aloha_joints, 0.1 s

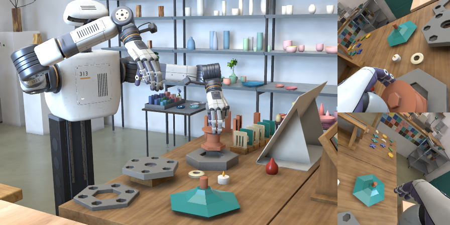R joints 107 25 -76 85 -109 93 -123, 621 -78 339, 0 0 -100, 100 0 0, 96, tips 15 -12 123, 21 106 124, 4 106 125, -13 107 122, -28 104 102. L joints 73 65 -67 109 78 -64 13, 555 263 130, -1 0 -100, -86 51 1, 81, tips 16 0 124, 24 -95 125, 6 -95 125, -10 -42 56, -22 -41 51. Torso joints 615. Base. Camera 1775 -895 547, -77 60 -21, 62 79 -2
[1.267, 1.137, -1.162, 1.905, 1.359, -1.108, 0.223, 0.84, 0.016, 0.000, 0.124, 0.024, -0.095, 0.125, 0.006, -0.095, 0.125, -0.010, -0.042, 0.056, -0.022, -0.041, 0.051, 1.860, 0.438, -1.323, 1.484, -1.899, 1.630, -2.146, 1.00, 0.015, -0.012, 0.123, 0.021, 0.106, 0.124, 0.004, 0.106, 0.125, -0.013, 0.107, 0.122, -0.028, 0.104, 0.102, 0.615, 0.000, 0.000, 0.000]

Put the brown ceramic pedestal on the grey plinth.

[1.264, 1.075, -1.175, 1.873, 1.320, -1.099, 0.241, 0.68, 0.017, -0.027, 0.123, 0.023, -0.081, 0.126, 0.006, -0.082, 0.124, -0.011, -0.043, 0.056, -0.021, -0.041, 0.051, 1.861, 0.440, -1.322, 1.488, -1.898, 1.631, -2.144, 1.00, 0.015, -0.012, 0.123, 0.021, 0.106, 0.124, 0.004, 0.106, 0.125, -0.013, 0.107, 0.122, -0.028, 0.104, 0.102, 0.615, 0.000, 0.000, 0.000]
